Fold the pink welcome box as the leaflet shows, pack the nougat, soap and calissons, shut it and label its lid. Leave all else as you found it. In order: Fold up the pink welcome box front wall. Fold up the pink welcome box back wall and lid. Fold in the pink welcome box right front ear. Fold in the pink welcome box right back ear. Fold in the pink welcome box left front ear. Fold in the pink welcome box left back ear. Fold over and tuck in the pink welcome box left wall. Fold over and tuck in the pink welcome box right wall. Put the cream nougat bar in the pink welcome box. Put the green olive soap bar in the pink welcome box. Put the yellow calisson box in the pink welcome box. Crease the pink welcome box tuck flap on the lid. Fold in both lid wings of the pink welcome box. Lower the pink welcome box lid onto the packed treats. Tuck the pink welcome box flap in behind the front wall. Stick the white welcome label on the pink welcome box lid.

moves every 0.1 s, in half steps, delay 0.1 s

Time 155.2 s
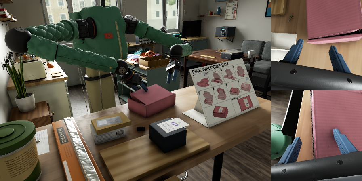C521 R505608531551579535572484433074e363517480 L551599537479582447462543582060e609569687

R494510510523500518500 L495504474567454478500
R494510509516500513500 L493500480558462480500
R497508507511500509500 L496500488543472485500
R500506506507500505500 L499498497524486494500
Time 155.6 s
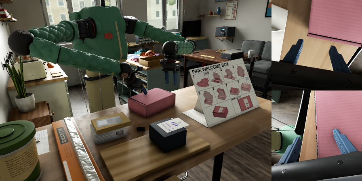C521 R504610532540578548573504432074e367519480 L551600531504599486440513579060e606560654

R501504507503500503500 L500498504507496499500
R501502507
hold
hold
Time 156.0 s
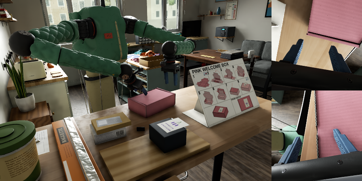C521 R504611532539578550573506432074e368520479 L551600531506600493437509577060e604558648

hold
hold
R494488498
R492474488497498501500
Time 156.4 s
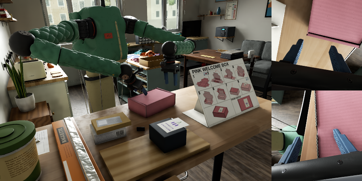C521 R504611532539577550573506432074e368520479 L551600531506600493437509577060e604558647

R492458473485488494500 L499496504
R490452459473476487500e484476502
R494456446458462476500e486474503
R495466438445450471490e486480503
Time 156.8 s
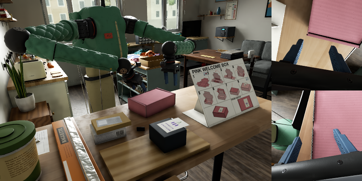C521 R502603524539581543581492442074e363516480 L551600531506600493437509577060e604558647

R495468431437444468500e481484505
R497470432437444468481e478488506
R496470429435442468500
R497472432437442468491
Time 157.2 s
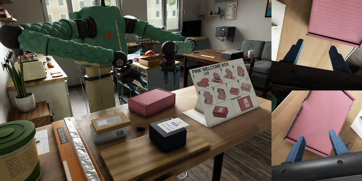C521 R501597509546586522588454493055e357512482 L551600531506600493437509577060e604558647

R497472432437444468500
R498472436437446470490e470500511
R501478440431446479500e487496506
R503484445425450489495e500494500
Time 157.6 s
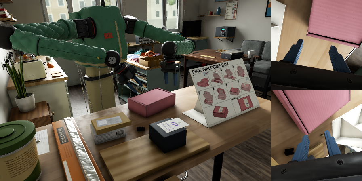C521 R501591492561579502563449559036e346511486 L551600531506600493437509577060e604558648

R506494453422456496500
R507496455420460500500
R507496455419460504500
R505496455417460503500
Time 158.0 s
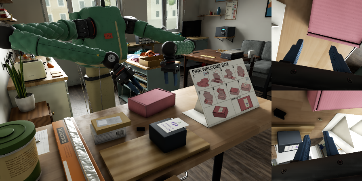C521 R502590482565573480540489591031e346512486 L551600531506600493437509577060e604558648

R505498455415460502500e509516495
R505498455418462501500
R507494455419462502500
R509496456419462504500
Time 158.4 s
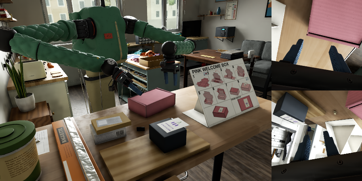C521 R504590471574555460511548587031e345515486 L551600531506600493437509577060e604558647

R526498463424478506500
R544500472430498508500e578534473
R568502486445524508500
R583502497458544507500e661558459
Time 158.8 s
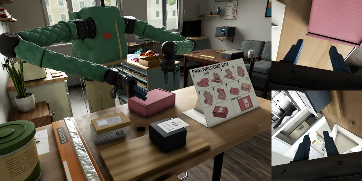C521 R513591463574531440500589546031e358523482 L551600531506600493437509577060e604558648

R587504503467552506500e668594473
R585508498471556508500e670620491
R578512493474558507500e672632511
R572520477479562504500e673622525
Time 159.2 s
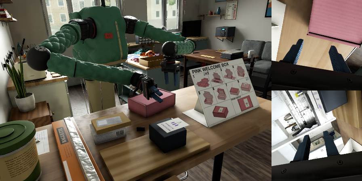C521 R530593462548519414507596525031e383538479 L551600531506600493437509577060e604558647

R563534450486564503500
R551542437493558501500
R539542440496550499500
R524538451498540499500
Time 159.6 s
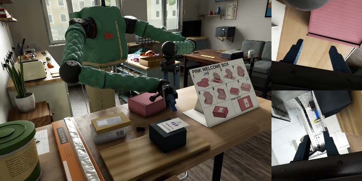C521 R543603448502511401513599511031e421561487 L551600531506600493437509577060e604558647

R514526471500528500500
R506514485503516499500
R502502494
R498496499500502500500
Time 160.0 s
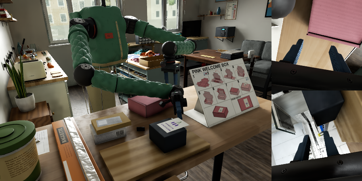C521 R546607444489511401514599509031e430564491 L551600531506600493437509577060e604558647

hold
hold
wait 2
R499496502
R500496500
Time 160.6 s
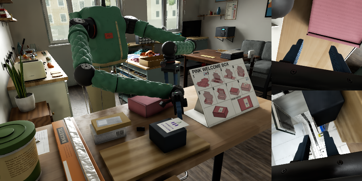C521 R546607444488511401514599509031e430564491 L551600531506600493437509577060e604558647

hold
hold
hold
R502500490500508500500e534504512
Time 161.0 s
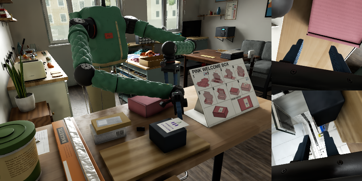C521 R546607443488511401514599509031e430564491 L551600531506600493437509577060e604558647

R502502475500514500500e547506517
R500502463500514500500e547508517
R496504457500512500500
R496500468501508498500
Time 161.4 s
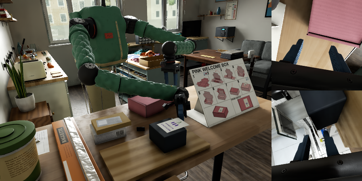C521 R546608437479511403515599508031e435564492 L551600531506600493437509577060e604558647

R494498483
R496496494
hold
hold
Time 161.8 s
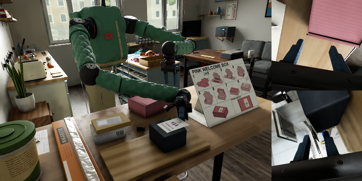C521 R546608433477511403516598508031e436564493 L551600531506600493437509577060e604558647

R499498502499500502477
hold
R499496504
hold
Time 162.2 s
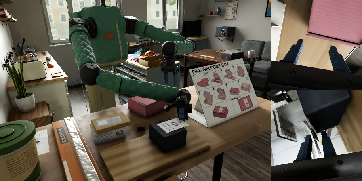C521 R546609433477511403515599508012e437564493 L551600531506600493437509577060e604558647

hold
R499496502500500500495
hold
R499508502501500498500
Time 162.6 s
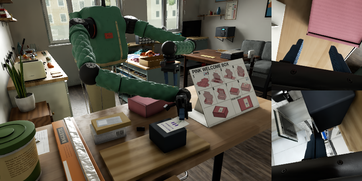C521 R546607433477510403514599507000e437564493 L551600531506600493437509577060e604558647

R503504503
R507498505
R510488506
R515474510501498496500
